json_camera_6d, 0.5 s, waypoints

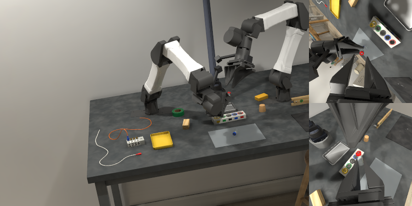R 299 -21 1941, 67 26 70, 72 -1 -69, 15. L 310 -77 1953, -21 96 -17, 82 27 51, 32. Camera 923, -14 -91 -40
{"right": {"position": [0.299, -0.021, 1.941], "rotation": [0.171, -0.966, 0.194, 0.725, -0.010, -0.689], "gripper": 0.015}, "left": {"position": [0.310, -0.077, 1.953], "rotation": [-0.538, 0.038, 0.842, 0.817, 0.268, 0.510], "gripper": 0.032}}

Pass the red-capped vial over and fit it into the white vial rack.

{"right": {"position": [0.299, -0.021, 1.941], "rotation": [0.172, -0.966, 0.195, 0.725, -0.010, -0.689], "gripper": 0.011}, "left": {"position": [0.305, -0.050, 1.951], "rotation": [-0.523, 0.061, 0.850, 0.831, 0.258, 0.493], "gripper": 0.032}}
